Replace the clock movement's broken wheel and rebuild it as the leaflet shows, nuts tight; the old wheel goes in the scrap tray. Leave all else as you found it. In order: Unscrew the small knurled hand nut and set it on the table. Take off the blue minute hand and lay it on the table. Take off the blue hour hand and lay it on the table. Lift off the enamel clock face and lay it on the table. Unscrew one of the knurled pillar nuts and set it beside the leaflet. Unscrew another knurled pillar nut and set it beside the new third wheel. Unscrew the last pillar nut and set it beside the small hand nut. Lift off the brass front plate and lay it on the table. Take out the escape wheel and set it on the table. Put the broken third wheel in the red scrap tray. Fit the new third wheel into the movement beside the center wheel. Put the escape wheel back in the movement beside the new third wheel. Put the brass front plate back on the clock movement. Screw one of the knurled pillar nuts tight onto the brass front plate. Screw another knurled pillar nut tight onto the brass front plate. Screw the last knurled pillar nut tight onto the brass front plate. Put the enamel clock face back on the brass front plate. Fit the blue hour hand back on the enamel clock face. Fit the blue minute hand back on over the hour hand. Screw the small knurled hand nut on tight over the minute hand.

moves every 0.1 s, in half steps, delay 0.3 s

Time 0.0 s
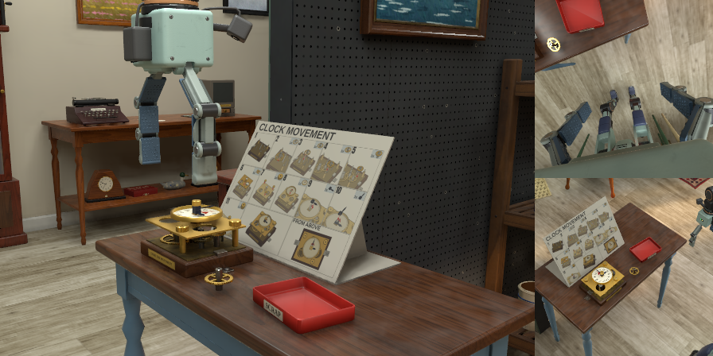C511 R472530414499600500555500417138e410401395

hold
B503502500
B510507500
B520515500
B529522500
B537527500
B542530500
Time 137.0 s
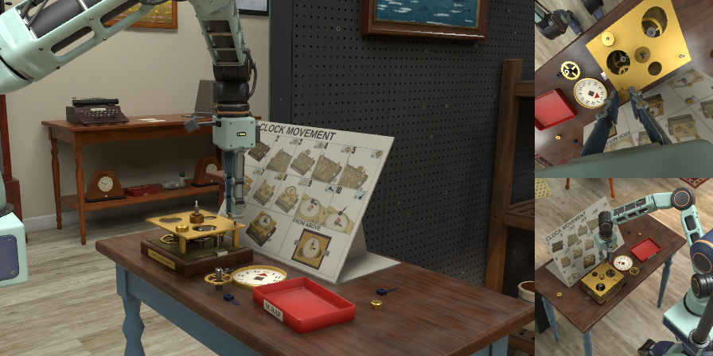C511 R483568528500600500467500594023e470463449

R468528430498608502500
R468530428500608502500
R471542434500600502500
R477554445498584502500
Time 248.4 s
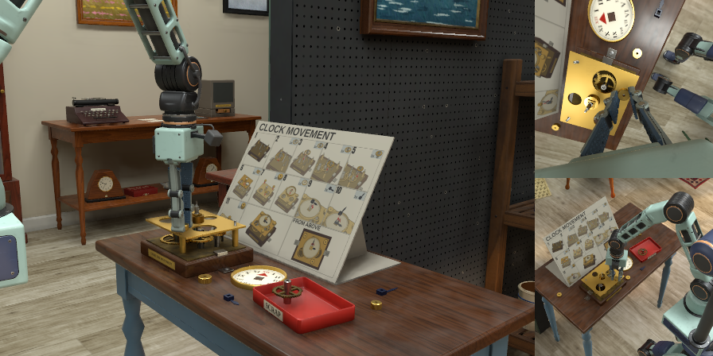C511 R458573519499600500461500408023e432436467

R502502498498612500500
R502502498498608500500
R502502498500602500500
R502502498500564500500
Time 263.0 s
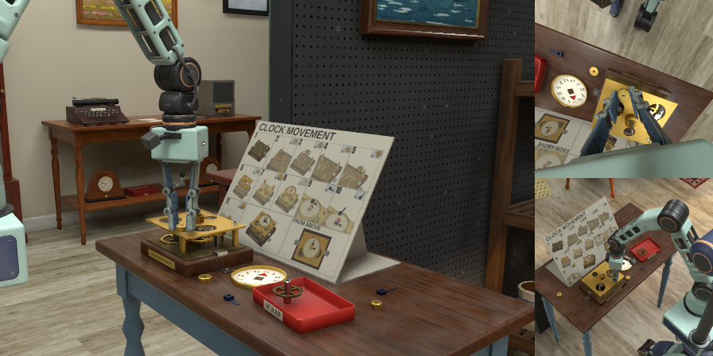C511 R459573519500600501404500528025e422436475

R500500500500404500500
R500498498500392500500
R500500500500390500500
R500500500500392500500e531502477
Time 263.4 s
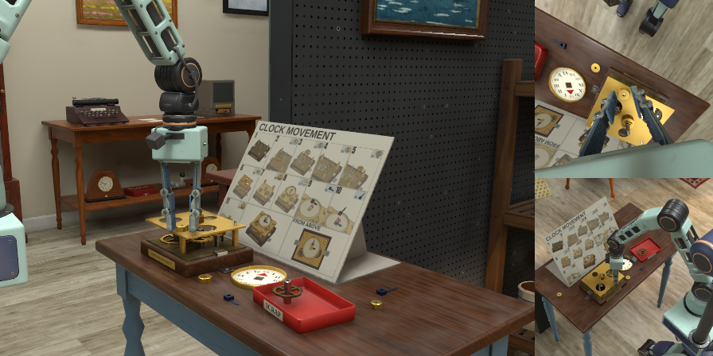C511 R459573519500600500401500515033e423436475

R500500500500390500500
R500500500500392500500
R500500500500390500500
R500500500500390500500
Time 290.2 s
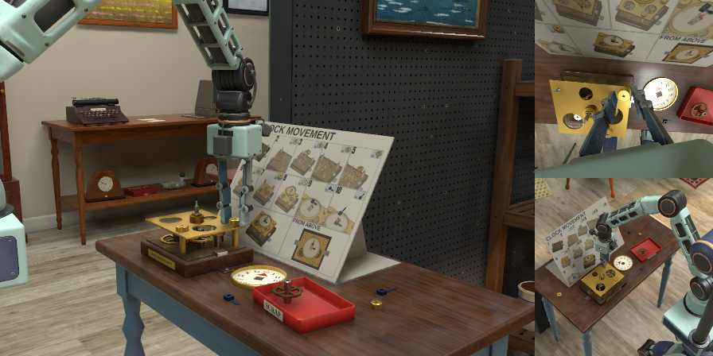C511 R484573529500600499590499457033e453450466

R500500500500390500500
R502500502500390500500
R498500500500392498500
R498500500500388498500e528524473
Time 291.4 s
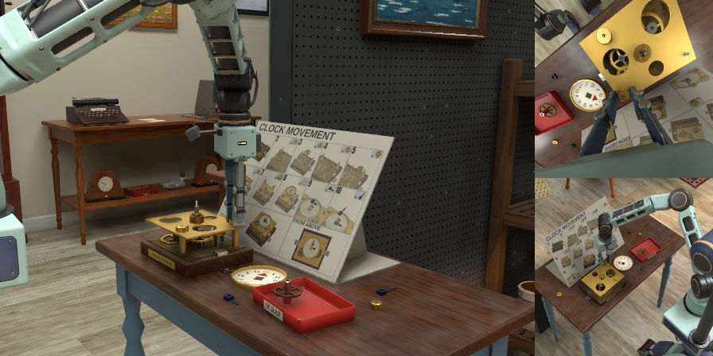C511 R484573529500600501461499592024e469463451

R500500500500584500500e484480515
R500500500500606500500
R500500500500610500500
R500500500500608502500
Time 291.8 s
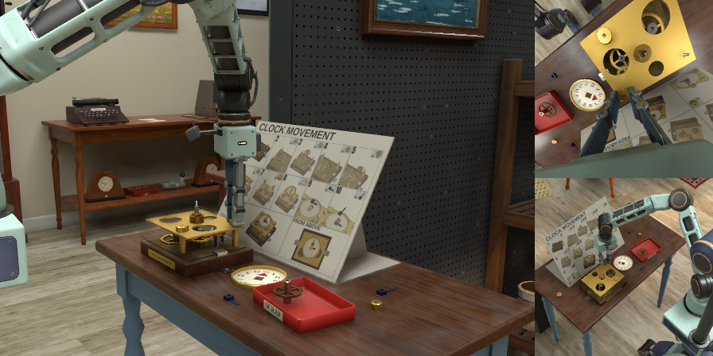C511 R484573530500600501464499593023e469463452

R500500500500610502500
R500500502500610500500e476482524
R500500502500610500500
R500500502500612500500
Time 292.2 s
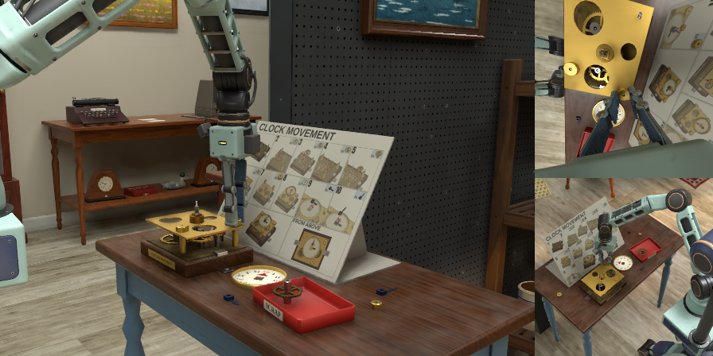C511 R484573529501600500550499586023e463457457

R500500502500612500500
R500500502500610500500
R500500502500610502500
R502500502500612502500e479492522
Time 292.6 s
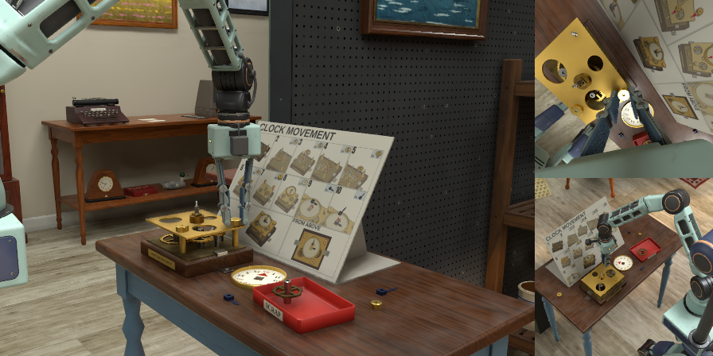C511 R484573529501600500595500530023e458453462

R502500502500612500500
R502500502500610500500
R502500502500610500500
R502500502500610500500
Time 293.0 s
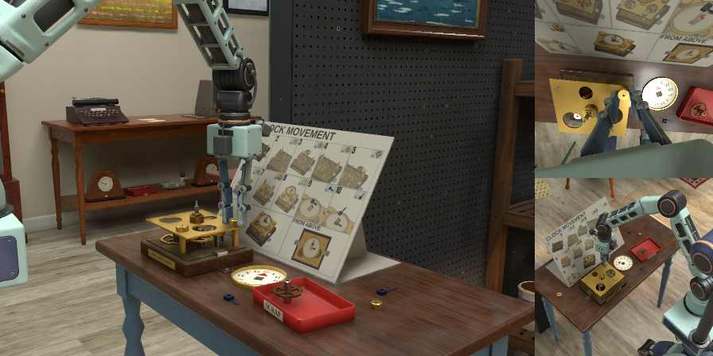C511 R484573529500600499586500448023e452450468

R502500502500610498500
R502500502500610498500e477494518
R502500500500612500500
R502500500500610500500
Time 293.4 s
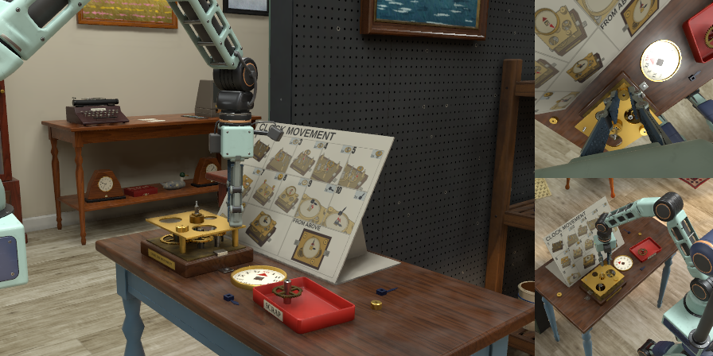C511 R484573529498600499508499400023e446448473

R502500500500610500500
R502500500500608500500
R502502500500608500500
R500502500498608500500
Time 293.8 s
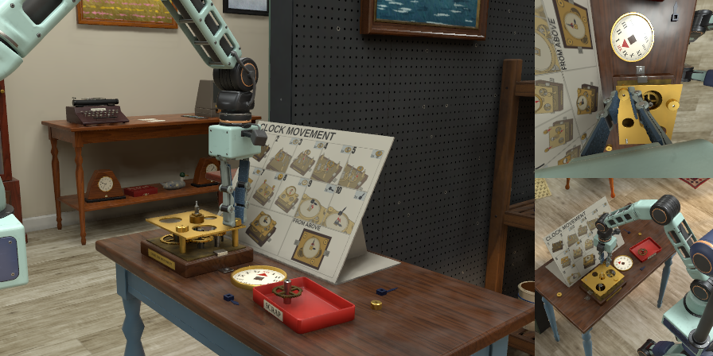C511 R484573530499600500430499429023e441447477

R500502500498608500500
R500502500500574500500
R500500500500528500500
hold
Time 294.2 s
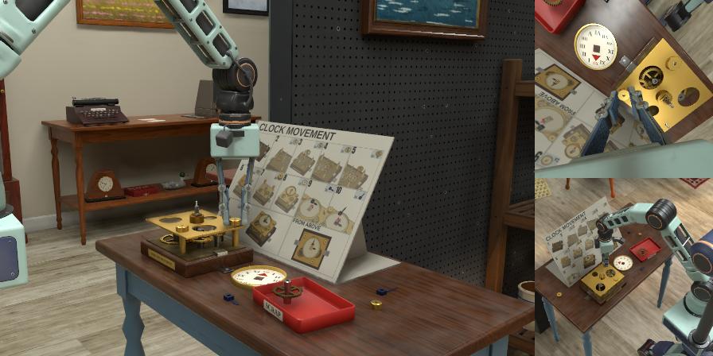C511 R484573530499600501400499504023e435447483

hold
R500500500500500500510
hold
hold
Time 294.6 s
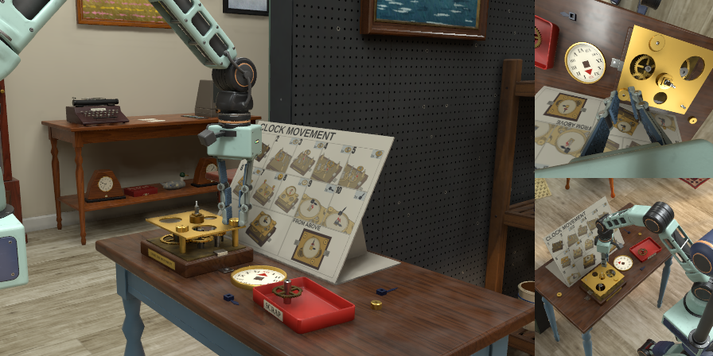C511 R484573530500600501407499536023e432447485

hold
R500502500500482500500
R500502500500438500500e519498483
R500500500500404498500
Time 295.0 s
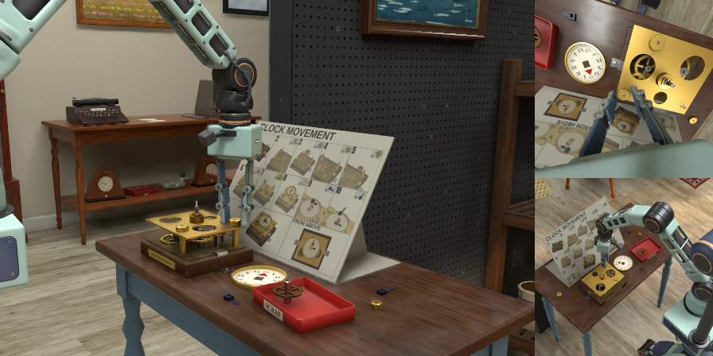C511 R484573530500600501407499536033e432447485

R502498500500392498500
R500500500500390500500
R500500500500388500500
R500500500500392500500
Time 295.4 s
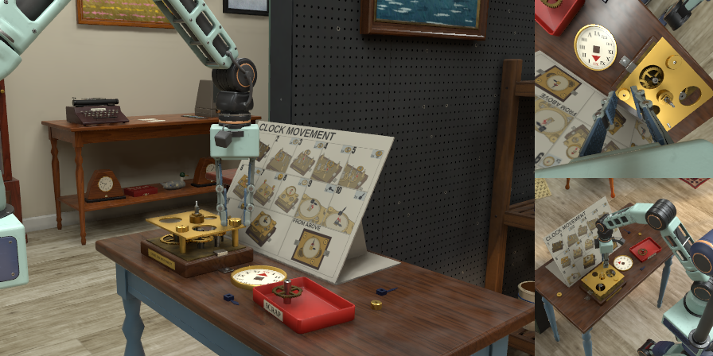C511 R484573530500600501400500495033e436447482

R500500500500390500500e530504475
R500500498500390498500
R500500498500392498500
R500500500498390500500
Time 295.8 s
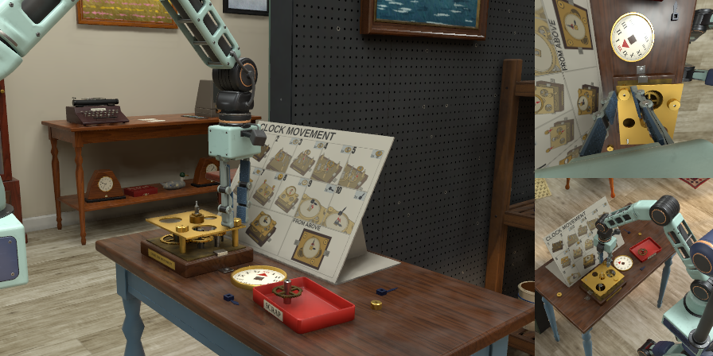C511 R484573530499600500446500416033e441447477

R500500502498390500500
R500500502500390500500e530510473
R500500498500390500500
R502500498500392500500
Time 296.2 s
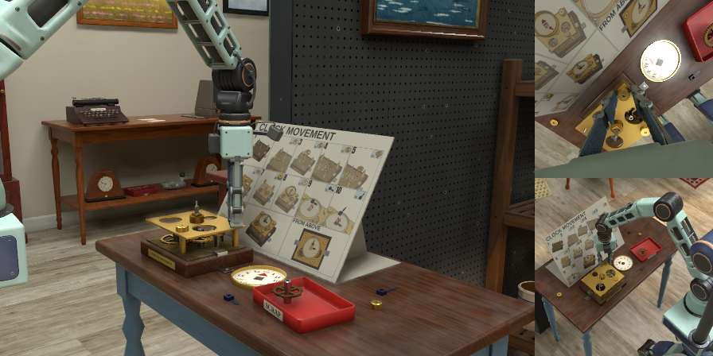C511 R484573529500600499516499401033e447448473

R500500500500392500500
R500500500500392500500
R500500500500390500500
R500500500500390498500e528518473
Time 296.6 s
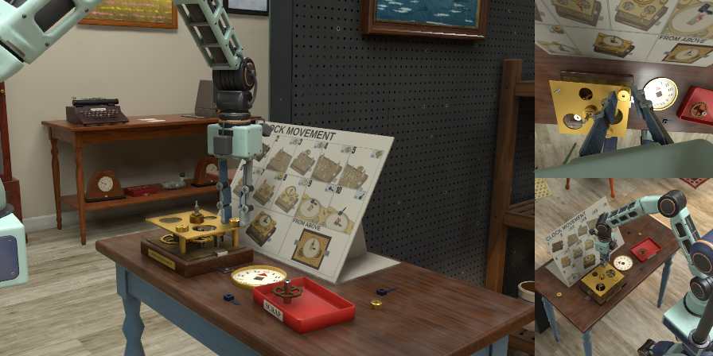C511 R484573530500600499590500456033e453450467

R500502500500388498500
R500500500500390500500
R498500500500390500500
R500500500500390500500
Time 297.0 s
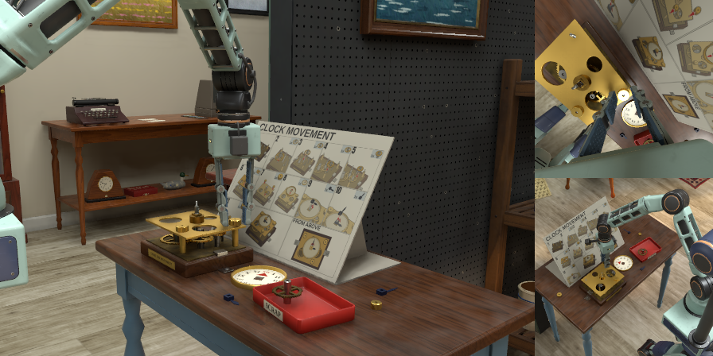C511 R484573530501600500592499538033e458453462

R500502498500390498500
R500502500500392498500e528528475
R500500500500390500500
R502500500500408500486
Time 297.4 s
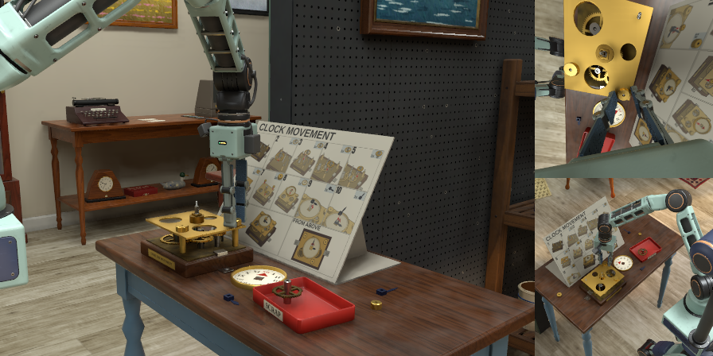C511 R484573530501600500533500595033e464458456

R500500500500452500500
hold
R500500500500500500500
hold
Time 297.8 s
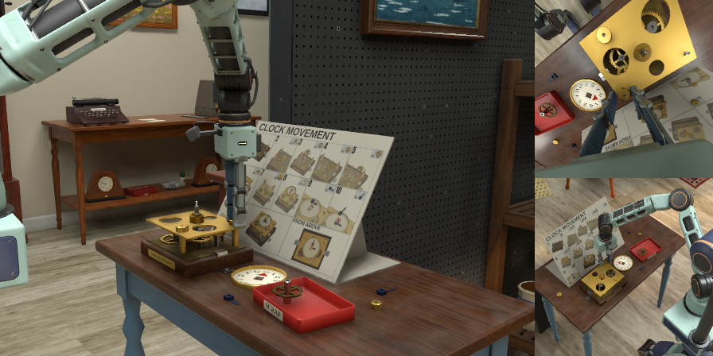C511 R484573529501600501465499594032e470464451

hold
R500500500500518500500
R500500500500560500500
R500500500500596500500
R500500500500608500500
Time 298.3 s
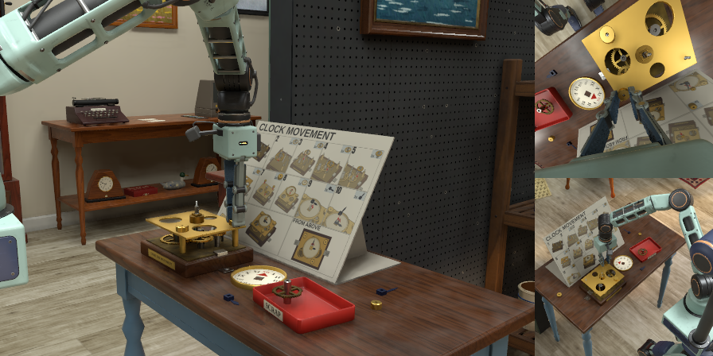C511 R484573530500600501462499592023e470464451

R500500500500610502500e479478520
R500502500500610502500
R500502502500608500500
R500502502500610500500
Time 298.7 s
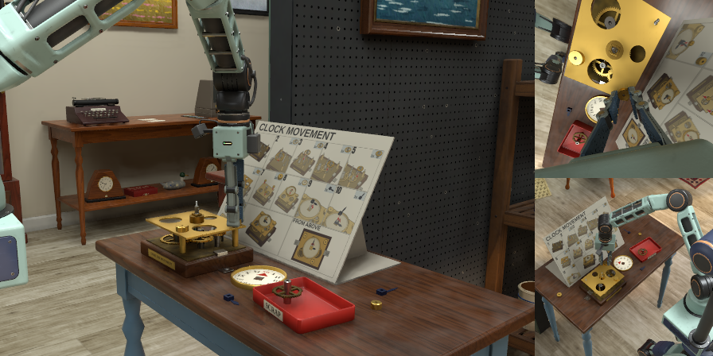C511 R484573529501600500532499595023e465459455

R500502502500608500500
R500502502500610500500e477488522
R500502502500612502500
R500502502500610502500
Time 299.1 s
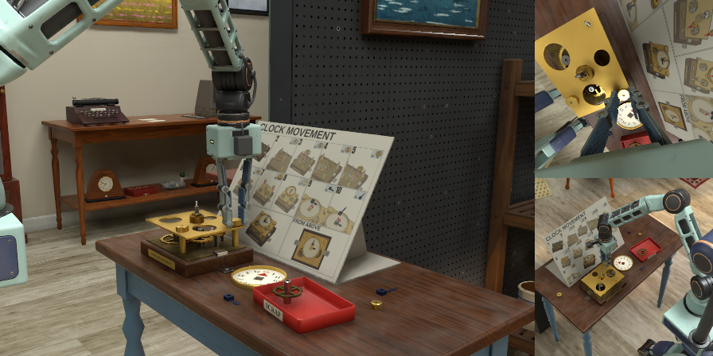C511 R484573529501600500592499540023e460454460

R500502502500610500500
R502502502500610500500
R502502502500610500500
R502502502500608500500
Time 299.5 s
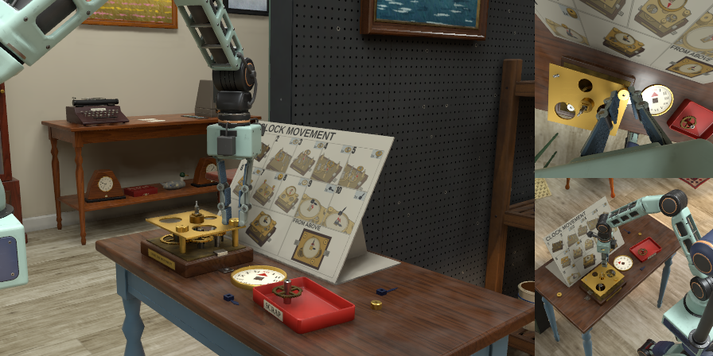C511 R484573529500600499591500458023e454451465

R502502502500612500500
R502502502500610500500e479494520
R502502502500608500500
R502502502500610500500
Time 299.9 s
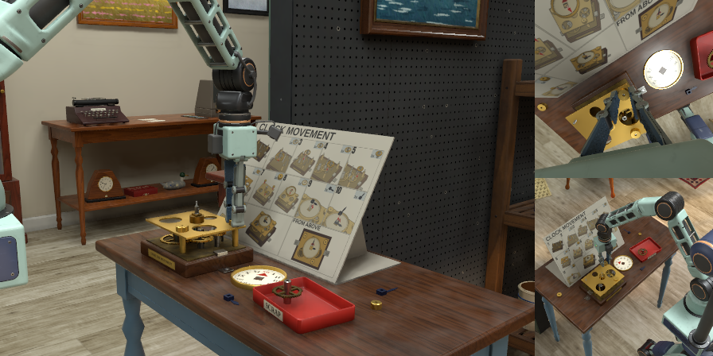C511 R484573529499600499528500404023e448449471

R502502502500610500500
R502502500500610500500
R502502500500610500500
R502502500500610500500
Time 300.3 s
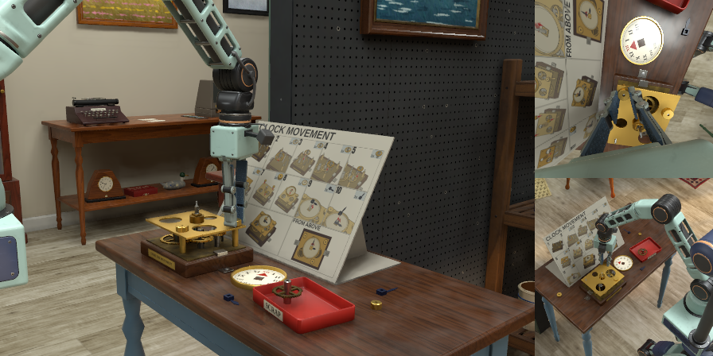C511 R484573530499600500447499415023e443447476

R500502500500612500500e477500522
R500502500498612500500
R500502500498592500500
R500502500500548500500
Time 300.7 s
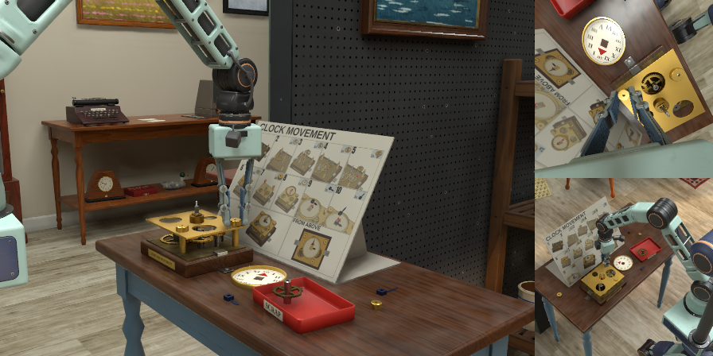C511 R484573530499600501404499472023e437447481

hold
hold
R500502500500498500510
hold
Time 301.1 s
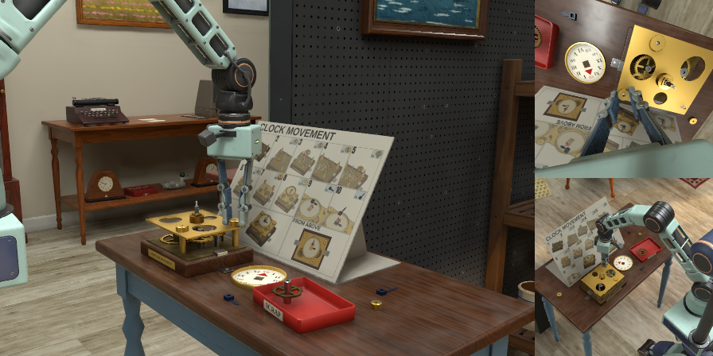C511 R484573530500600501407500537023e433447485

R500500500500500500500
hold
R500500500500498500500
R500500500500462500500
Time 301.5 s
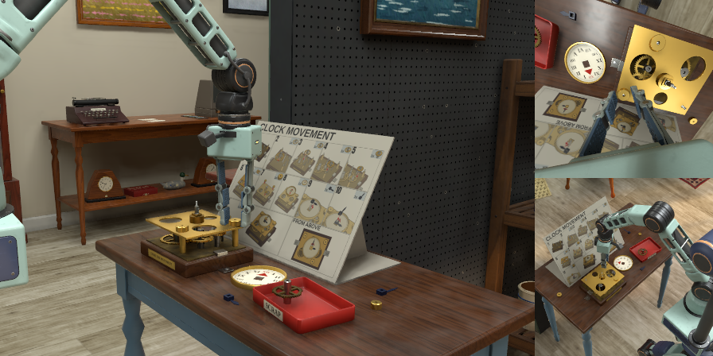C511 R484573530500600501407500536033e433447485

R500500500500418500500
R502500500500396500500
R500500500500390498500
R500500500500390498500
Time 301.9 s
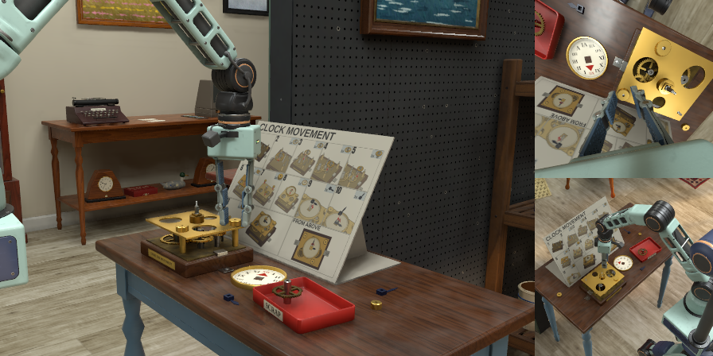C511 R484573530500600501401500516033e434447484

R500500500500390500500e530504475
R500500500500392500500
R500500500500392500500
R500500500498388500500
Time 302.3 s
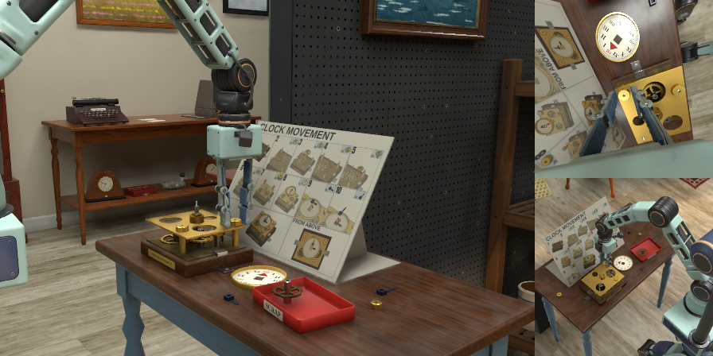C511 R484573530500600500423500437033e439447479

R502500500500390500500
R500500500500390500500e530506473
R498500498500392498500
R500500500500392498500
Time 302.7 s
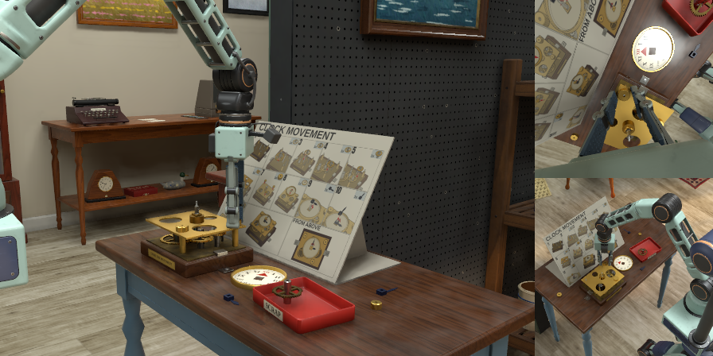C511 R484573530499600499485499401033e445448474

R500500500500390500500
R502500500500390500500
R500500500500390500500
R498500500498388500500e530518473
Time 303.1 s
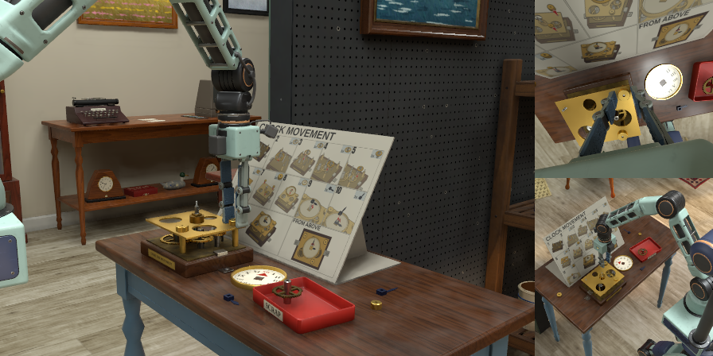C511 R484573530500600499571499430033e450449469

R500500500500390498500
R502502500500390500500
R500500500500390500500
R500500500500390500500
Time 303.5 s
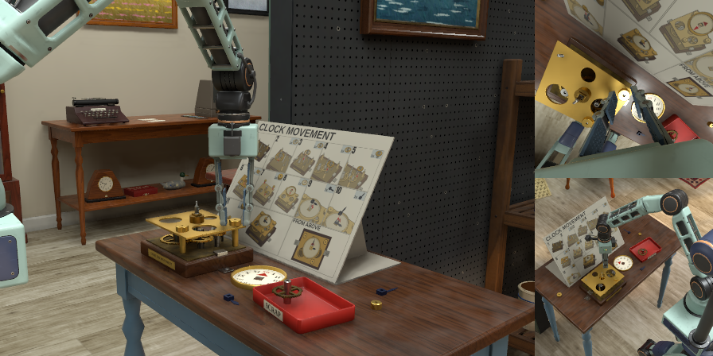C511 R484573530501600499600500508033e456452464

R500500500500392498500
R500502500500392498500e528526475
R500500500500390500500
R500500498500388500500
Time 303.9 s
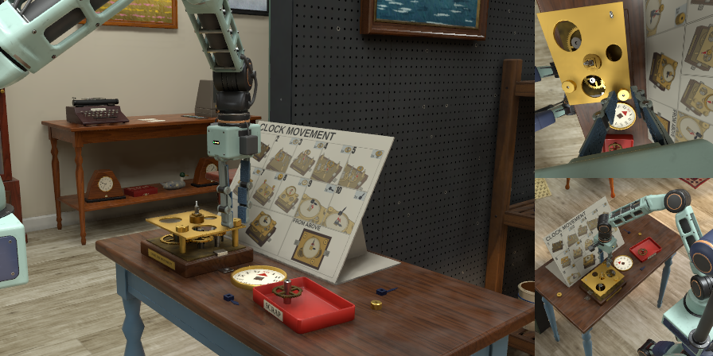C511 R484573530501600500560500580033e462456458

R500500500500392498486
R500502500500428500500
R500500500500472500500
R500500500
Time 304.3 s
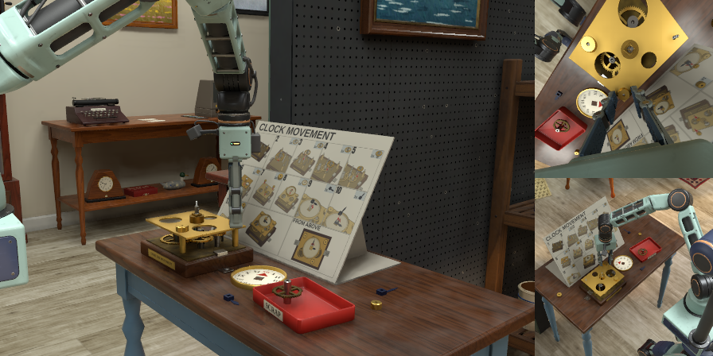C511 R484573529501600501481500598033e468462453

R500500500500504500500
R500500500500540500500
R500500500500582500500e484482513
R500500500500604502500
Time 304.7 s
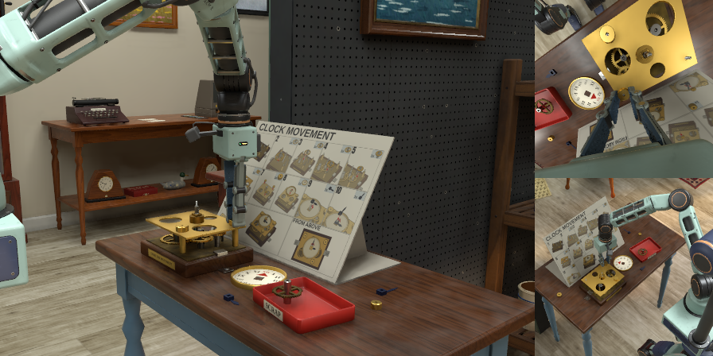C511 R484573530501600501459500591023e470464451

R500500500500610502500
R500500500500610500500
R500500502500610500500
R500500502500612500500e476480524
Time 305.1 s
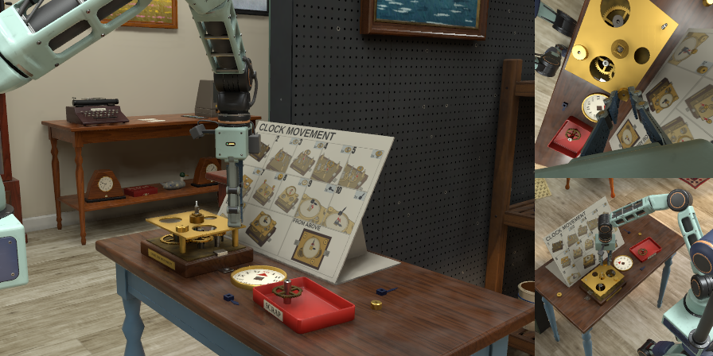C511 R484573529501600500510499599023e467461454

R500500502500610500500
R500500502500610500500
R500500502500610502500
R500500502500610502500
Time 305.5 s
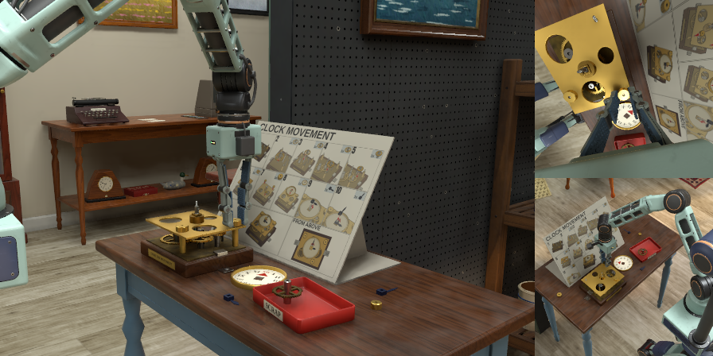C511 R484573529501600500581499558023e461455459

R500500502500610500500
R500500502500608500500e477490522
R502500502500610500500
R502500502500610500500
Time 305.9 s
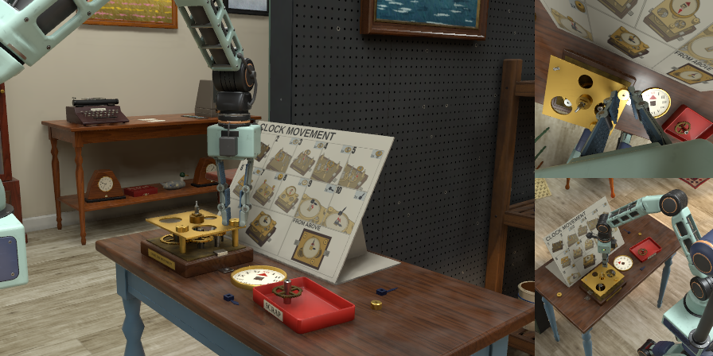C511 R484573529500600499594500467023e455451465

R502500502500610500500
R502500502500610500500
R502500502500612500500
R502500502500610500500e479494520
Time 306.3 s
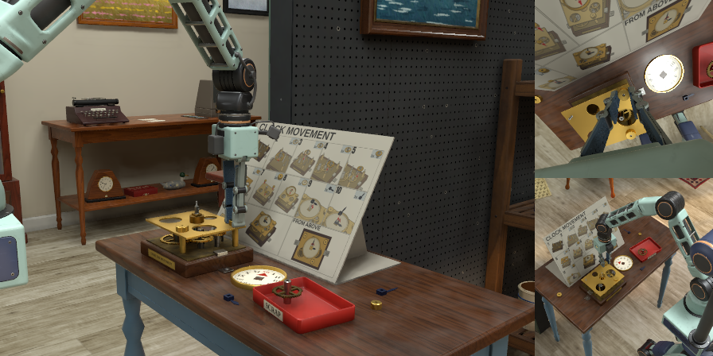C511 R484573529499600499539500408023e449449470

R502500502500610500500
R502500500500608500500
R502500500500612500500
R502500500500610500500
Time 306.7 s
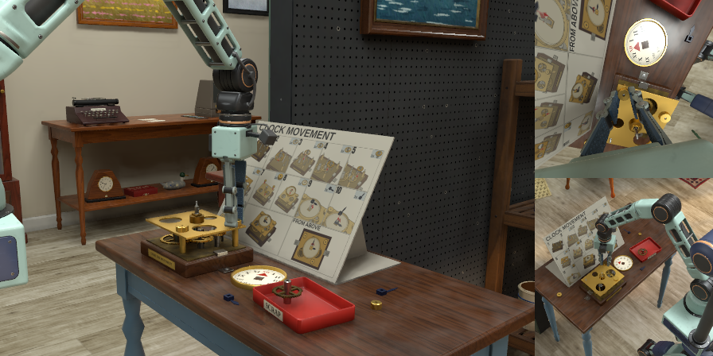C511 R484573530499600500456499410023e444448475

R502500500500610500500
R500502500498610500500
R500502500498608500500e477502522
R500502500500570500500
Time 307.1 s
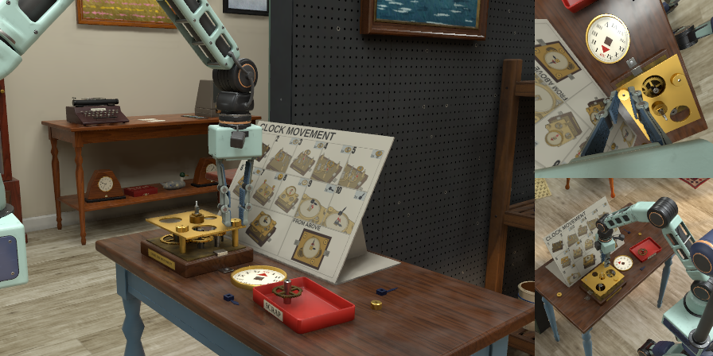C511 R484573530499600501404499473023e438447480

R500500500500530500500
hold
hold
R500500500500498500510
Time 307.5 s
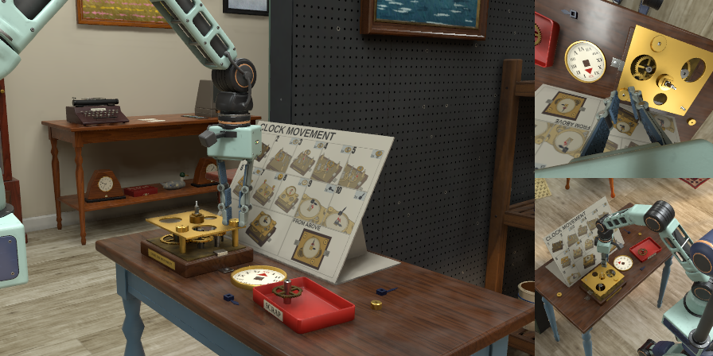C511 R484573530500600501407500536023e434447484

hold
hold
hold
R500502500500498500500
